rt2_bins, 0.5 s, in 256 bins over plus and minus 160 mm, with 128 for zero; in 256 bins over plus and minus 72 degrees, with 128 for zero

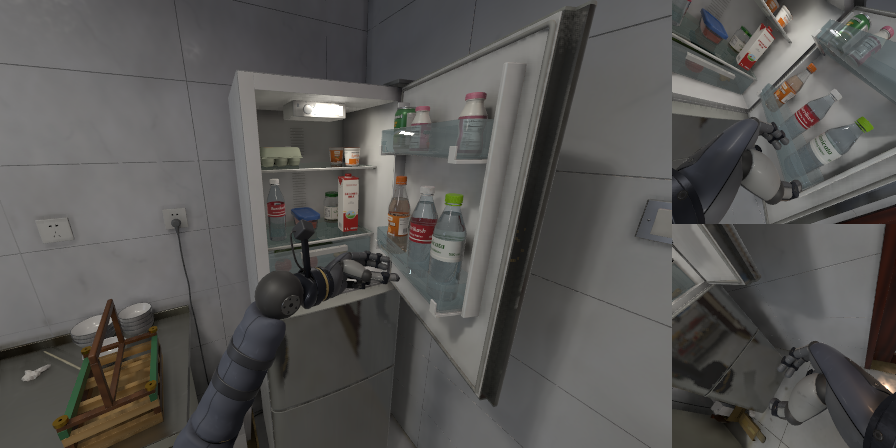R 426 -154 136, 37 77 -52, 82 -54 -21, 40, tips 15 20 124, 24 75 125, 6 74 125, -10 40 66, -22 39 59. L 616 30 517, 28 -95 -13, -95 -29 7, 56, tips 15 -11 124, 23 -82 125, 6 -82 125, -10 -40 66, -21 -39 59. Base. Head 13 17. Camera 141 22 755, 93 22 -29, 23 -97 0

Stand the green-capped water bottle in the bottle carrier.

0 128 128 128 128 128 128 148 128 128 128 128 128 128 128 128 128 128 128 128 128 128 128 169 102 210 120 120 122 106 128 128 128 128 128 128 128 128 128 128 128 128 128 128 128 128 128 128 128 128
